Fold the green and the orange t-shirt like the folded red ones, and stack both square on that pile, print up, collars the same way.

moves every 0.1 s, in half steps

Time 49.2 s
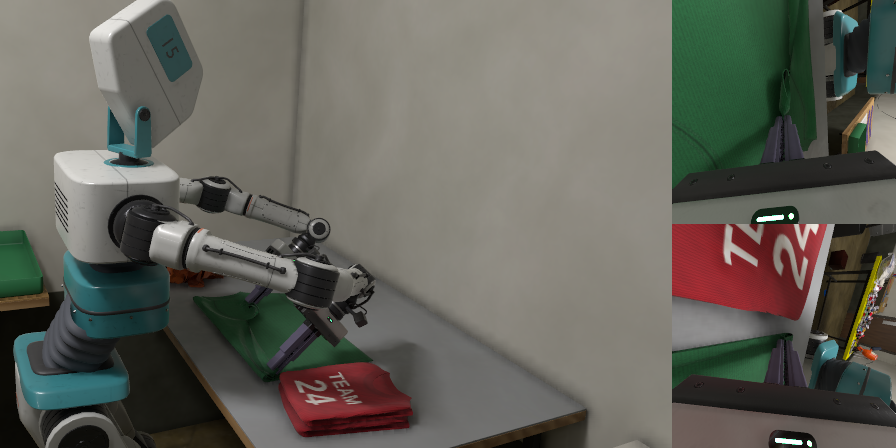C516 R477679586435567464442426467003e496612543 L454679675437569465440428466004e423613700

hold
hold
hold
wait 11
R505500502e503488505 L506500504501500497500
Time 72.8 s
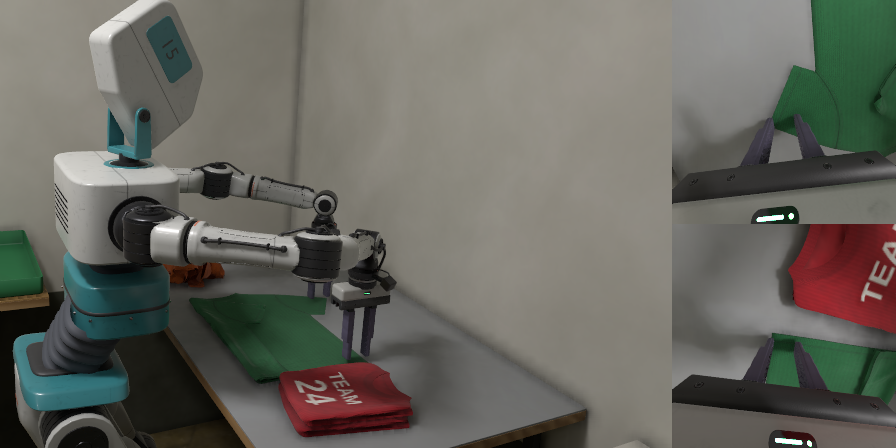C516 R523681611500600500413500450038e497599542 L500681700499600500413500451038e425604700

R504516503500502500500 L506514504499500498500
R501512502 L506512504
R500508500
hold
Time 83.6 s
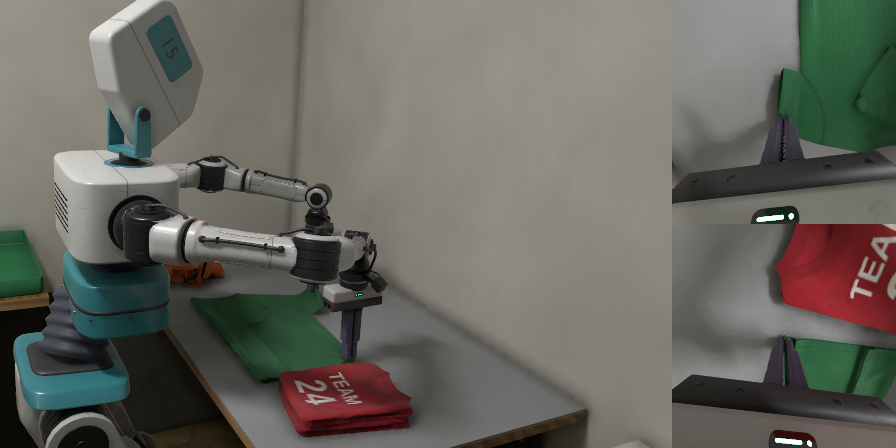C516 R519680609502600501413502451005e497598538 L495674697500600501413501451004e420601707

R493484495503502496500 L482464491498502501500
R493486495 L480466490
R493488495501500497500 L479470488500500500500
R491490495500500496500 L476474487e482480518
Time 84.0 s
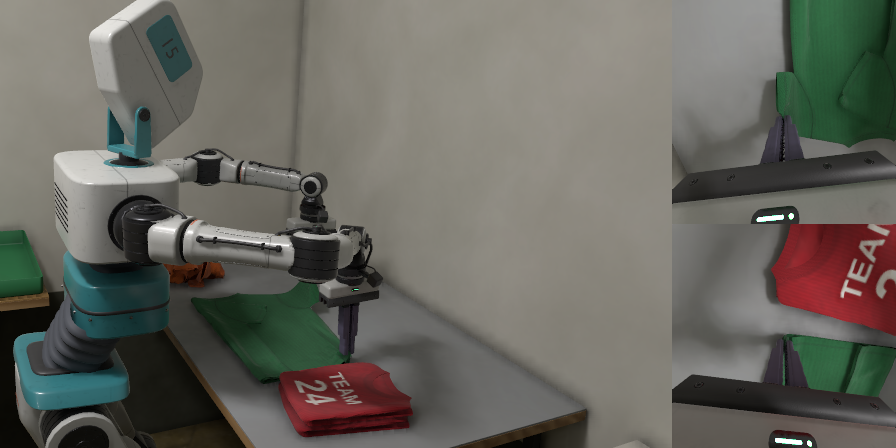C516 R518677608504600502413505451005e496597535 L491667695500600500413501451004e417597711

R488490494502500495500 L473472484501500497500e479478521
R488490493503500496500 L469472482e475482523
R488490493503500496500 L464476480e473486522
R488488494502500495500 L461474479501500497500
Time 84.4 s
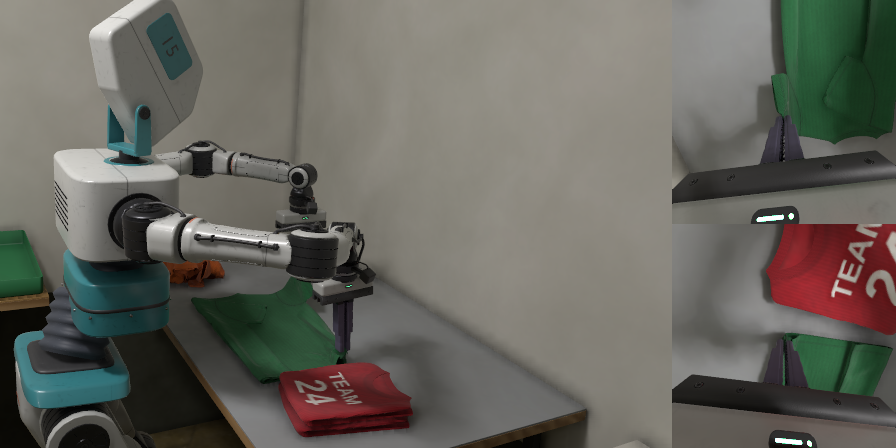C516 R515674607508600504413509451005e495595532 L484661691502600501413502451004e412593716

R485492492502500495500 L457478476
R485490492505500496500 L455476475501500497500
R484494490505500496500 L453482476
R483494493502500495500 L455484475502500499500
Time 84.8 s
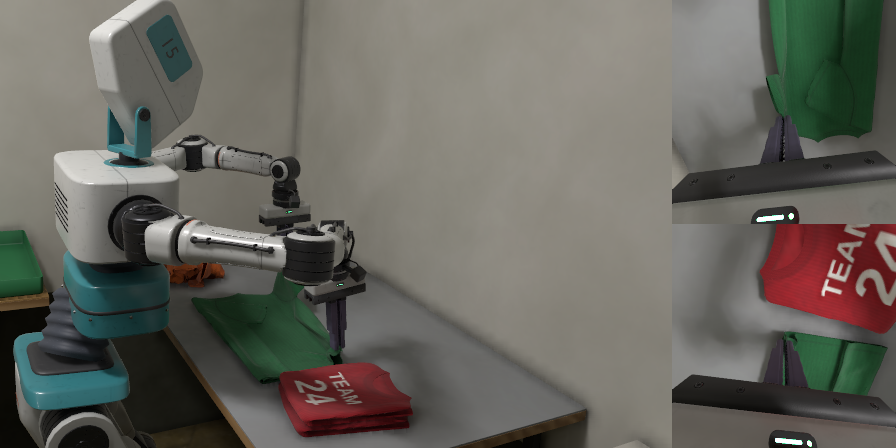C516 R512672605512599507413514452005e494595527 L474656686505600502413505451004e405590720

R483496493502500495500 L455488475502500499500
R484498490503500496500 L455494475501500497500e476488514
R484498490502500495500 L455500475
R482500491504500494500 L455502475500500500500
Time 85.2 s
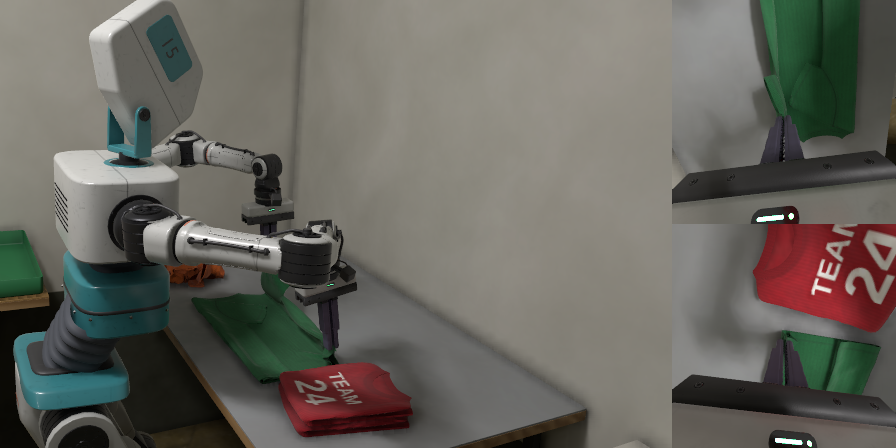C516 R508672603516598508414518452005e493595523 L464655680507600504413508451004e400588723

R482502491504500494500 L455506475502500499500
R481504489502500495500 L454508473501500497500
R481506489502500495500 L454512473
R481506489504500494500 L454514473500500500500
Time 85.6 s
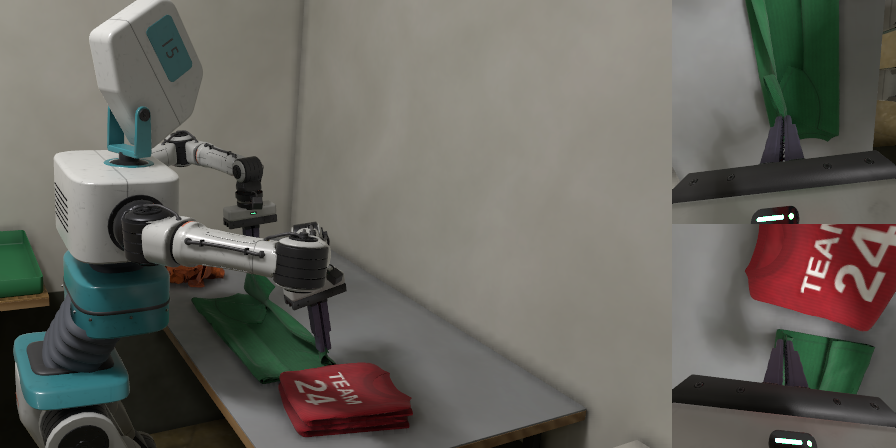C516 R504672601520597510415523452004e491596520 L454656675508600504413509451004e396589725

R481506489504500494500 L455516475502500499500
R481506489502500495500 L457518476501500497500
R482508491503500496500 L461518479e491500504
R485508492505500496500e492498488 L462520481502500499500
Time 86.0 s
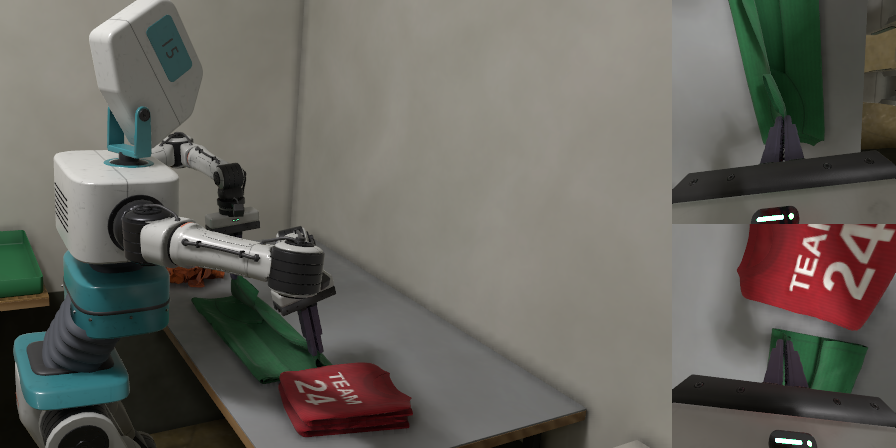C516 R500674599524596513416528453004e489597516 L445660669510599505413511451004e394590727

R487508491504500494500 L466520481502500499500
R486506493504500494500 L469520482
R486510493502500495500 L471524485500500500500
R488510493502500495500 L473528486
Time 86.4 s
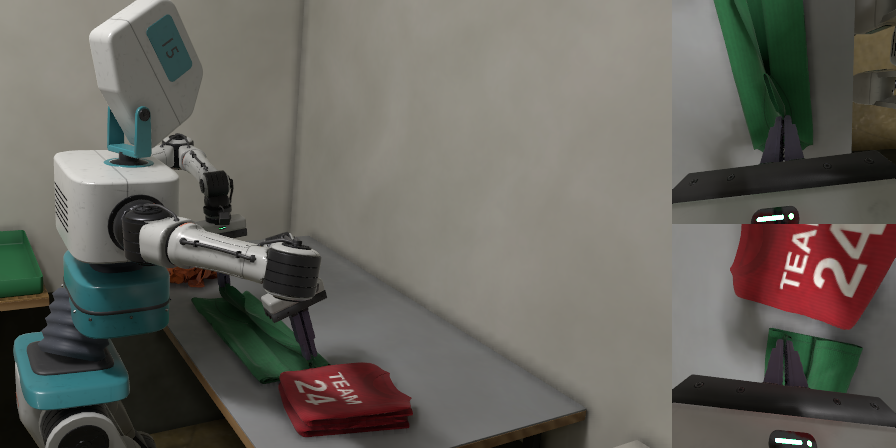C516 R497676597529595515418533454004e488597514 L438665665510599506413512451004e394591727

R489510492504500494500 L477532489
R490510494504500494500 L479534488501500497500
R491512495502500495500 L479534488
R491512495503500496500 L481534489
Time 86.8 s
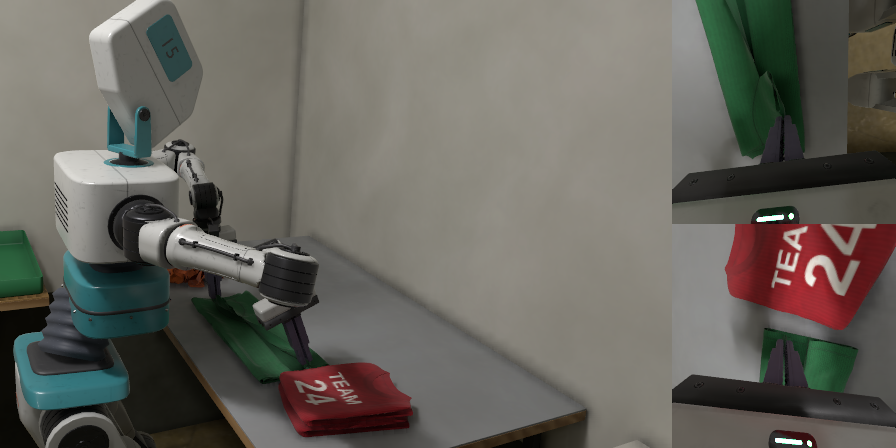C516 R495678596533593517419537455004e487599512 L433672663512599507414513451004e395596727

R491512495503500496500 L484536490
R492510497503498496500 L487532491
L492520497
R499502498
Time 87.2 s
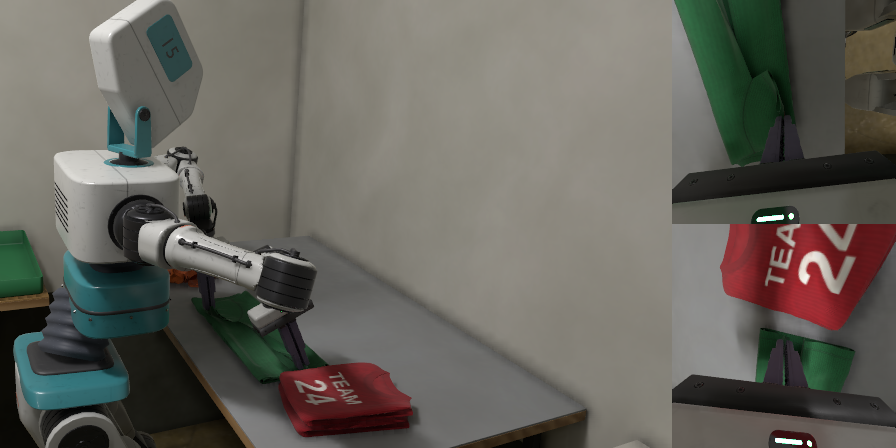C516 R493680595535592519420540455004e486601511 L430678661512599507414513451004e396600726

hold
R500500500
hold
hold
R504500503 L503498501
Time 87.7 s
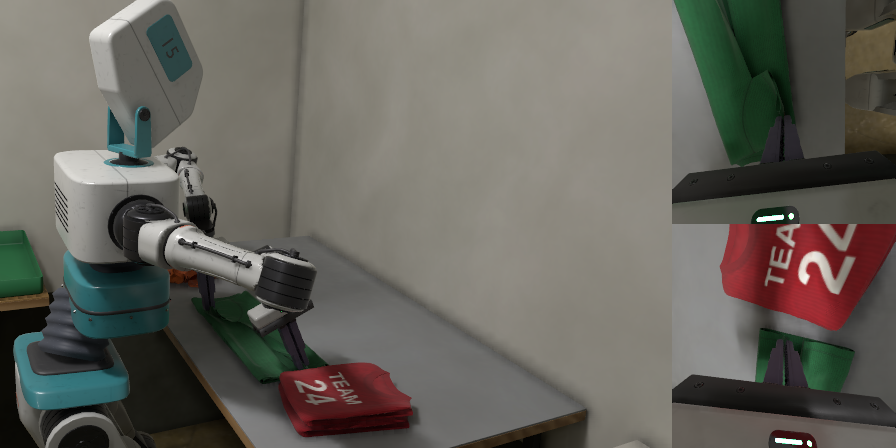C516 R493680595535592519420540455004e486601510 L430679661512599506414513451004e396600726

R508498503 L506498504
R509498505 L510500506
R512498506499502498500 L512500506
R512498506 L512498506
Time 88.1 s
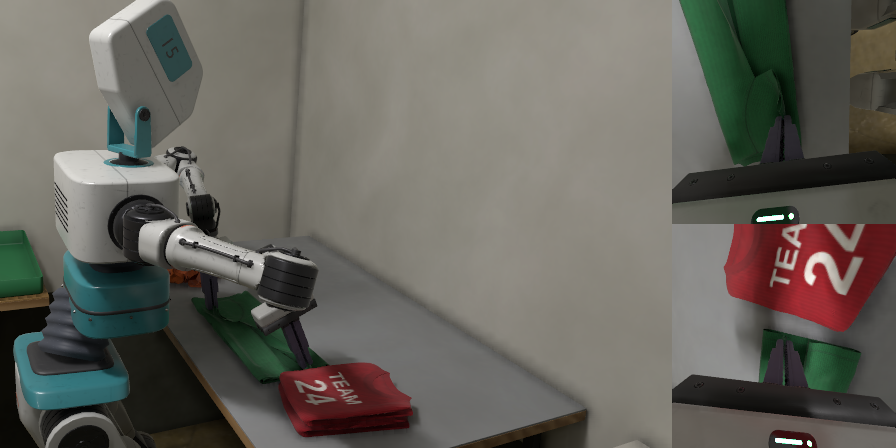C516 R496679596536592519420540455004e487600512 L432678662511599506414513451004e395600726

R510498506 L512498506
R510498506 L509498505
R509498505 L509500505
R505500502 L506500504
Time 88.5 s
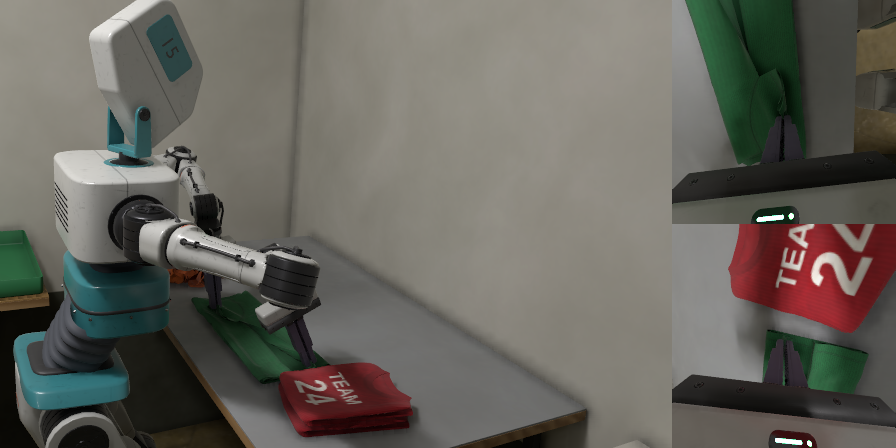C516 R497679597536592519420540455004e487600513 L434678663512599506414513451004e395599727

hold
R500500500
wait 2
R495500498499500503500
R488502494499500507500 L497502499
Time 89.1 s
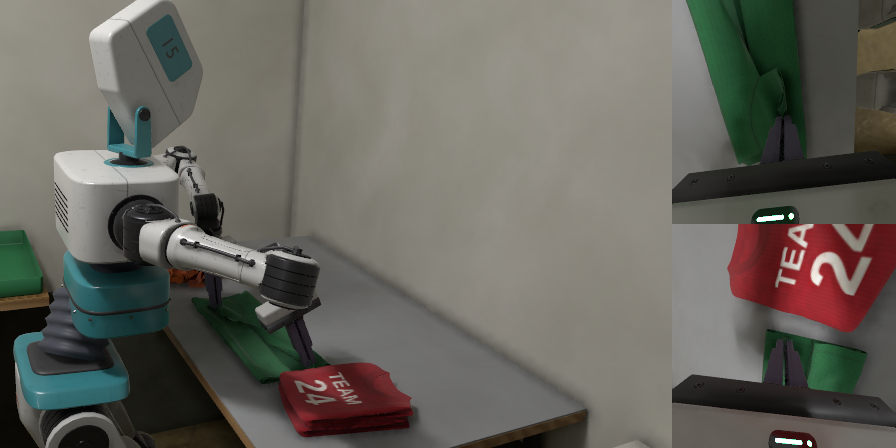C516 R497679597534592518420539455004e487600513 L434678663512599506414513451004e395599727

R488502493497498508500
R487502491497498508500 L497502499
R488502493497500508500
R488502494497500508500 L499502498
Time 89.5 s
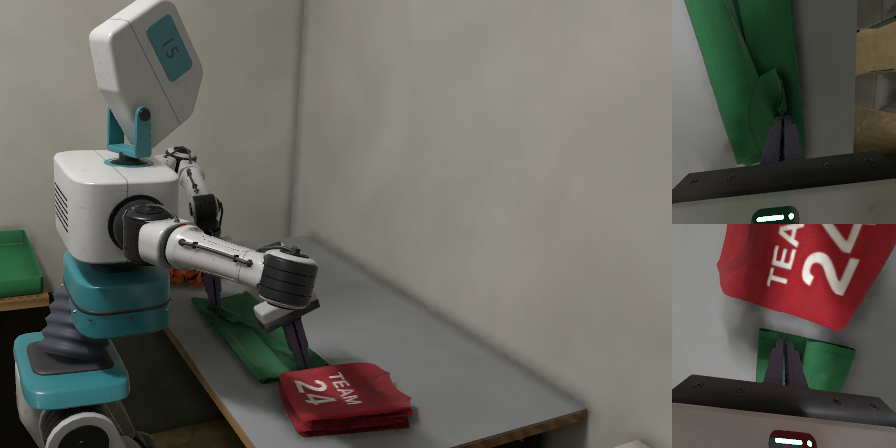C516 R494680595528594517418533453004e487600511 L434678663512599506414513451004e395600727

R494500496
R498500496498500501500
hold
hold
hold
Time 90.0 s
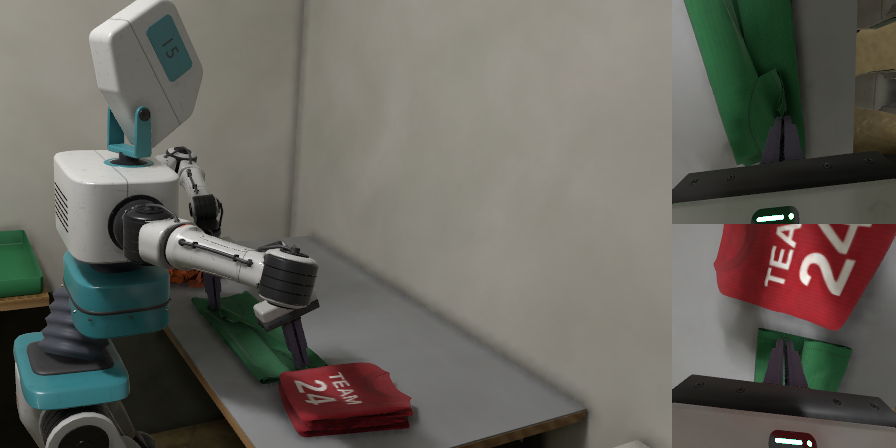C516 R493680595527595516417531453004e487600512 L434679663512599506414513451004e395600726

R498500501498500505504 L500498500502500499510
R497500499495500509510 L500498500502500499512
R497500499494500510500
R495500498494500510517 L498500501500500500519
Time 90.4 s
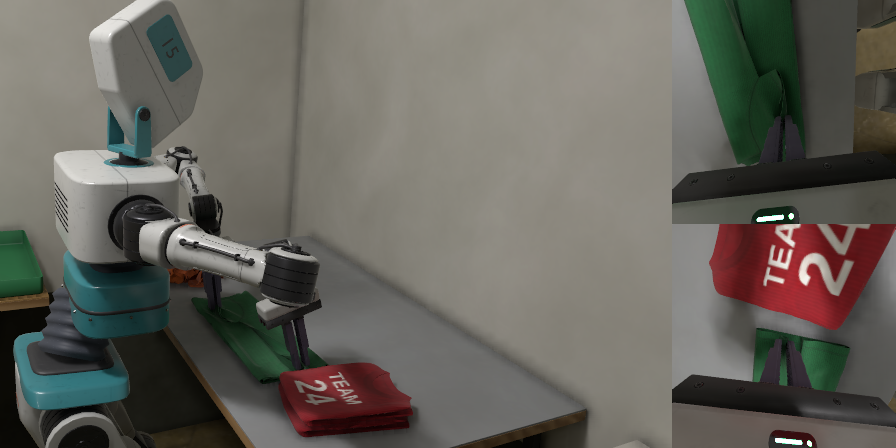C516 R493680594522597513416525452014e488599513 L434678663512599507414514452016e396600726

R495500498494502510500
R496500497494502510507 L500498500500500500508
R497498499494500512500
R496498500496500511500
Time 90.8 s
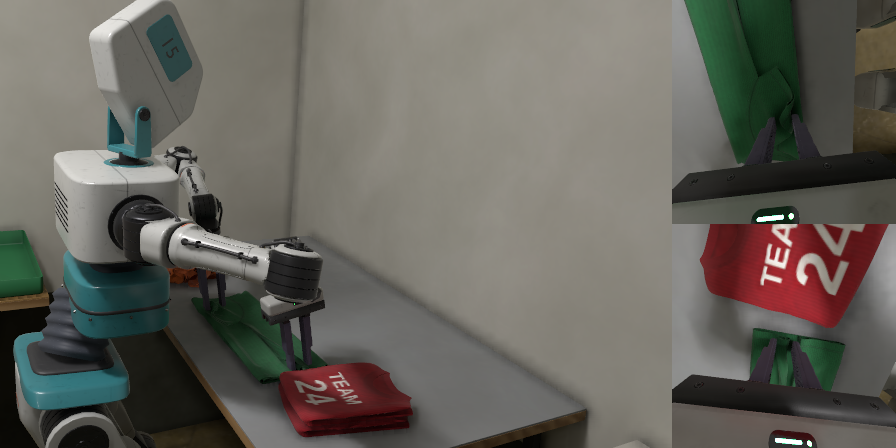C516 R492680594514599508414516452028e489598515 L433678663512599507414514452031e396599726

R497500499496500506500
hold
hold
hold
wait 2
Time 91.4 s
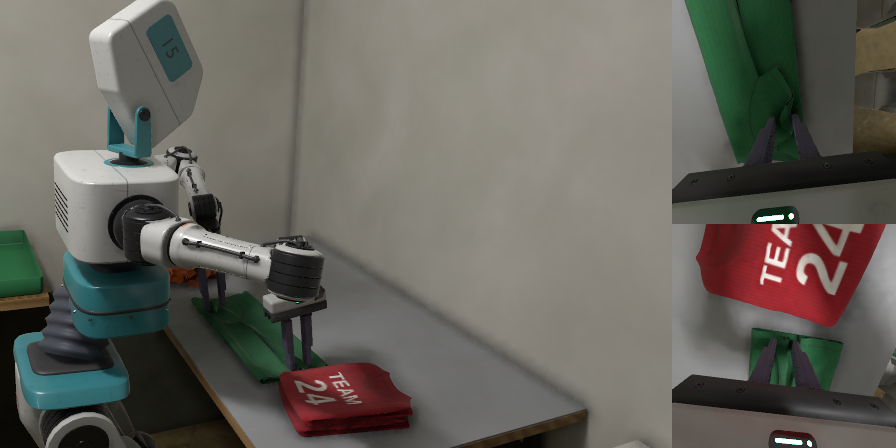C516 R492680594512599507414513452028e489598516 L433678663512599507414514452031e396599726

R497500499 L501498502498500501503
R488498493495500509504 L501490502
R478498486492500515507 L504482503498500501505
R475494485492502515500e503490507 L505476502499504503500e497494504
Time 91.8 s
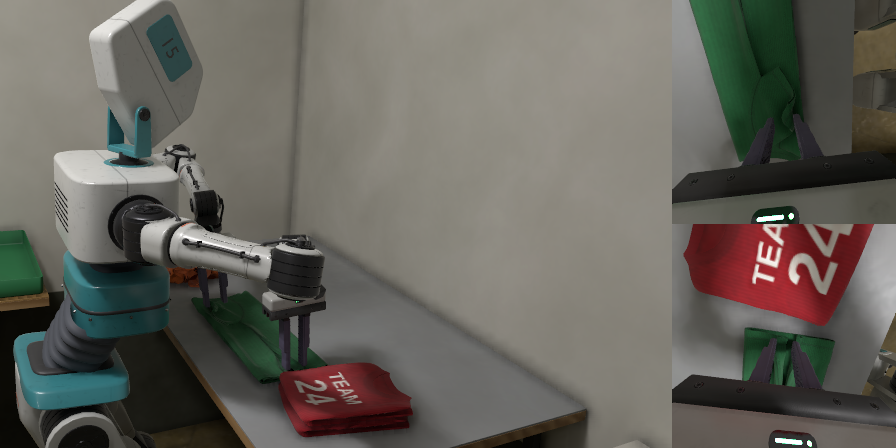C516 R488679592505600503413505451034e489598516 L434675663511599506413513452036e395598727

R477490489493506512508e500490504 L506474504497508504500e495478503
R483480493496510506500e498490501 L503472507496510506500
R485472496499514503500 L504470509495512509503
R484460499500514500500 L504468509496514511500
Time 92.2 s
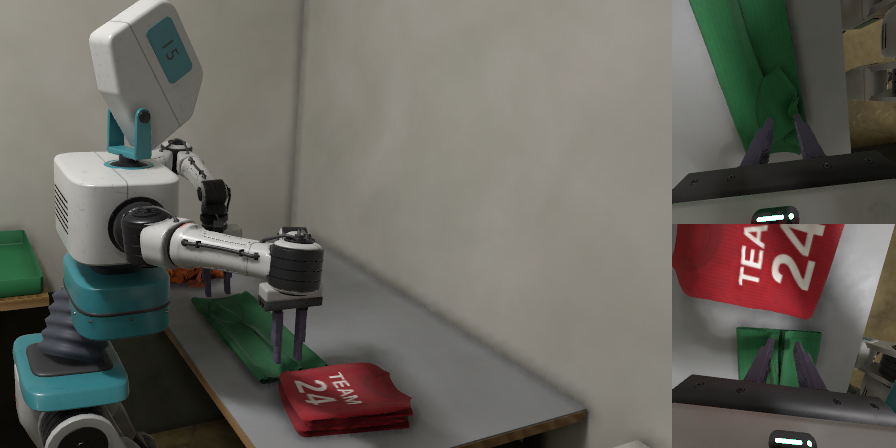C516 R484674591500600500409501459036e489596516 L435669665506600502409507459039e393595728

R487454502500512500504 L506468513496514511500
R491454504500512500500 L506472513495512509500
R494456505498510501500 L506476513496510506500
R495472504498506501500 L502486508
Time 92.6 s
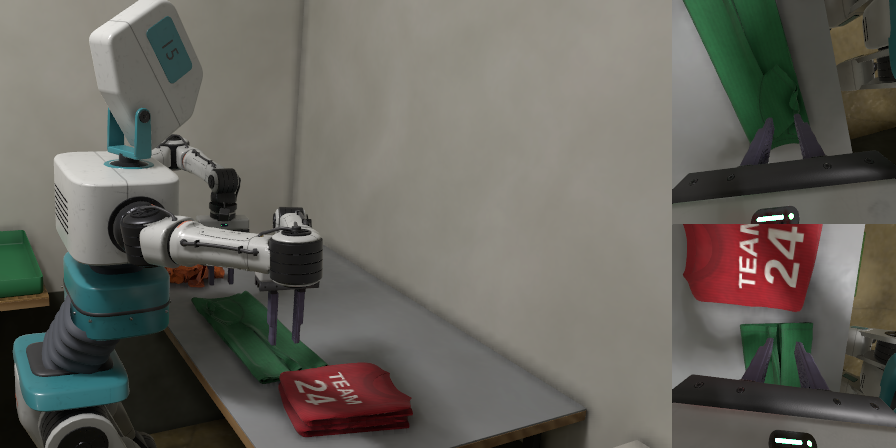C516 R483664591501600500406501466040e489592517 L436663668500600499406500467039e391592728

hold
hold
hold
B500500505
B500500519
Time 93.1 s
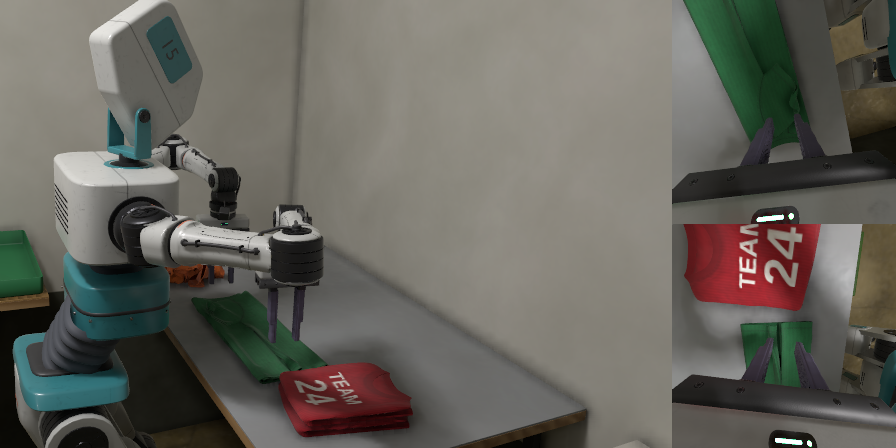C516 R482664592500600500406500466040e490592518 L436663668500600499406500466039e390592728

B500500537
B500500549
R499500503 B500500551
B500500541
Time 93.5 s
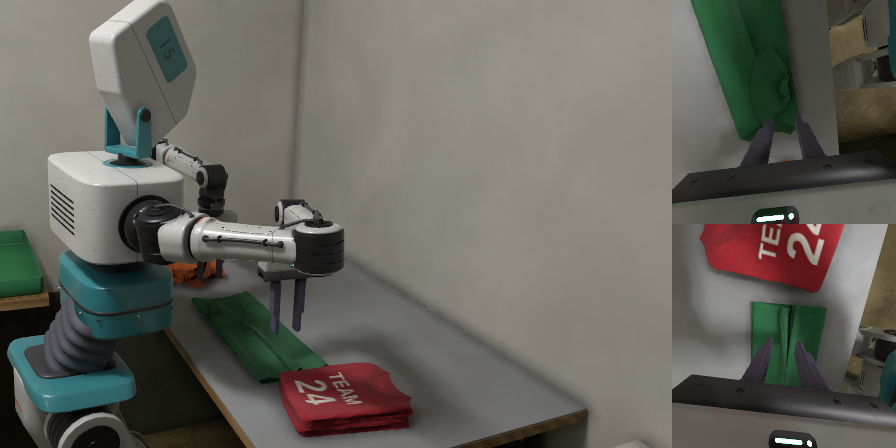C516 R482664606500600500411500454040e499592533 L426663675501600499411500454039e373592728

L500500500 B500500523
R501500497
hold
L502500499
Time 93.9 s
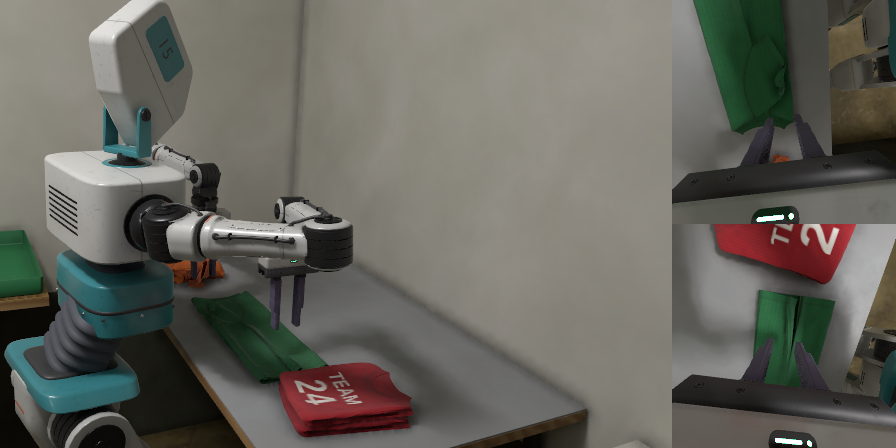C516 R482664610500600500413500451040e502592538 L423663676501600499413500451039e368592728

hold
L500500500
hold
hold
R492496511500508500500 L510498506500508500500
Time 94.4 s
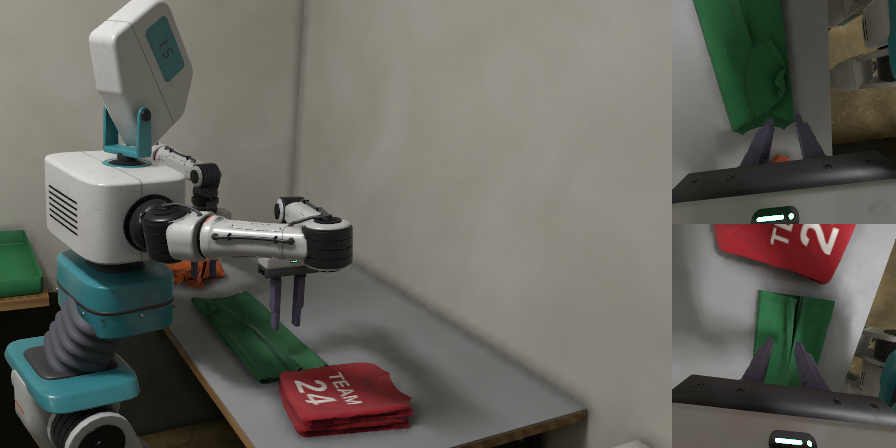C516 R482664610500600500413500451040e502592538 L423663676501600499413500451039e368592728

R482492522500516500500 L519498513500518500500
R477490526500518500500 L523498516500522500500
R475492527500520500500 L522498518500522500503
R474492530500522500500 L524496517500522500500
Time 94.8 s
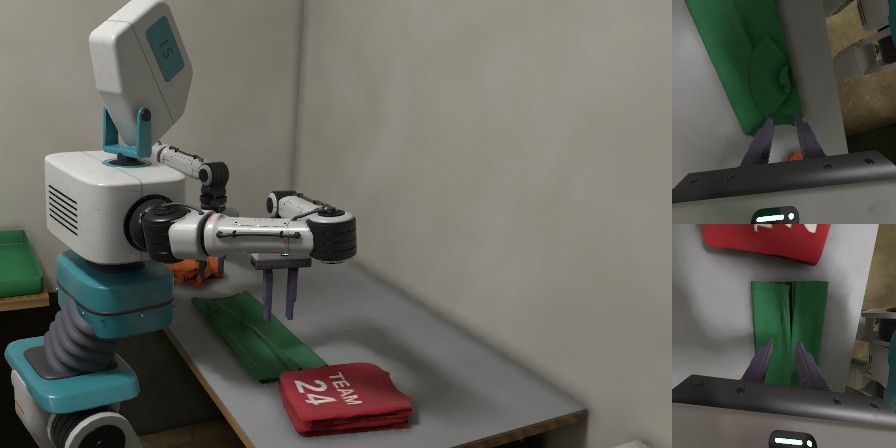C516 R477662616501600500407501465040e504590545 L428662680500600499406500466039e369592728

R473492533500522500500 L524496517502524499500
R472492533501522502500 L524498517502526499500
R470492534501524502500 L526498517500526500500
R468494535500526500500 L526498517500528500500
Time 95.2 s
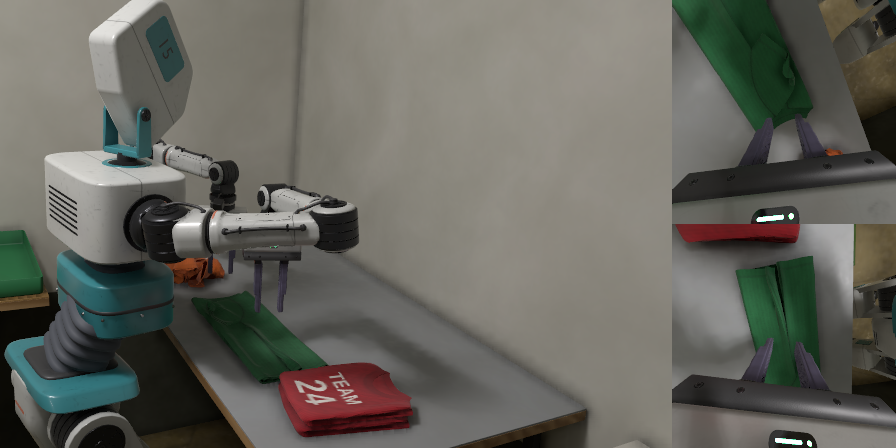C516 R470660623500600499402500482040e505588555 L434662684500600499401500485042e372593727

R468496535500526500500e498484552 L524500517500528500500
R466496536501526502500 L524500517502528499500
R465494539502526499500 L523498516502528499500
R464496541502526499500 L521498516500530500500
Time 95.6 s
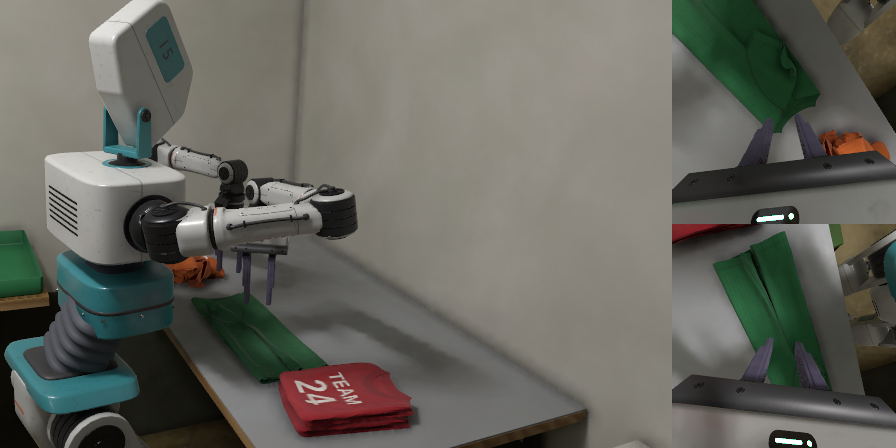C516 R463659631501600500400501502040e504585567 L439662687500600500400500508042e374593726

R462498540501526502500 L520500515499530498500e505494497
R462498540501528502500 L519500513499530498500
R462498540500528500500 L518498514502530499500
R461500543500528500500 L515500513500530500500
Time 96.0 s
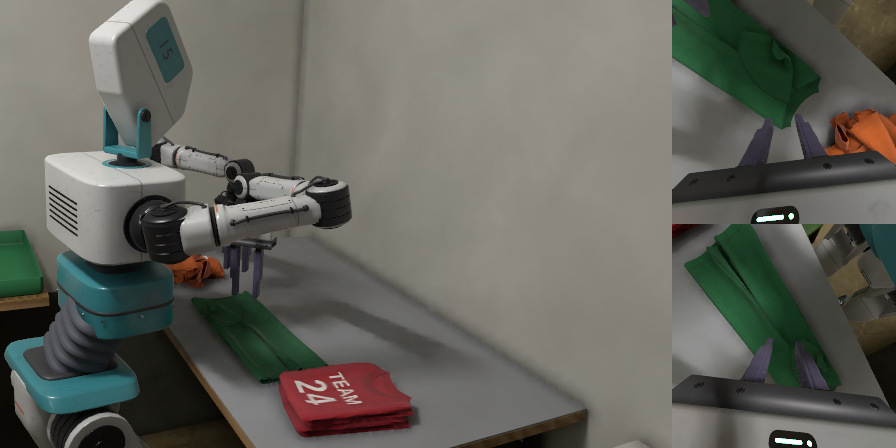C516 R454659640500600499403501523040e501584580 L443661690500600500405500530042e376593726

R459500544502528499500 L514502511500530500500
R456502543504530498500 L514502511498530501500
R454502544504530498500e475488554 L513502509498530501500
R453504545504530500500e468488558 L513502509498528501500
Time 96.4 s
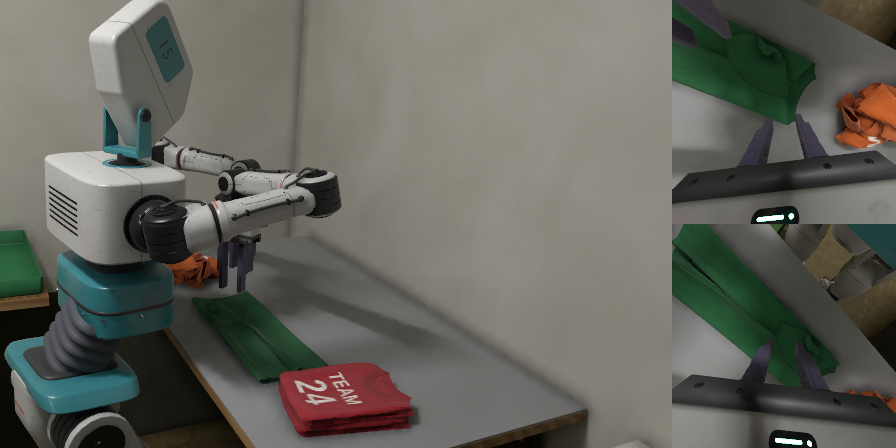C516 R445659650502600501410501544040e496583594 L446662693499600498414500551042e378594725

R453506545504530498500 L513502509498528501500
R453508545504530498500 L511504510499528503500
R453508545502528499500 L511506508499528503500
R454510542502528499500 L510508506498526501500
